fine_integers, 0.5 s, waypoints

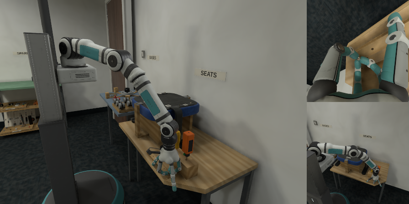R 394 -542 13, 0 -2 -100, 100 0 0, 7, tips 0 -11 132, 99 -32 140, 7 10 132, -6 9 132, -99 -32 141. Base. Camera -3 -1123 608, 45 84 -30, 88 -47 1
39402,-54231,1316,22069,22112,-238,685,0,-1073,13222,9898,-3207,14007,720,1027,13215,-647,890,13222,-9889,-3203,14073,0,0,0

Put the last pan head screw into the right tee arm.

39395,-54312,2803,22066,22110,-236,0,0,-749,12994,9020,-2925,14464,519,628,13014,-447,590,13023,-9948,-3220,14038,0,-20,0
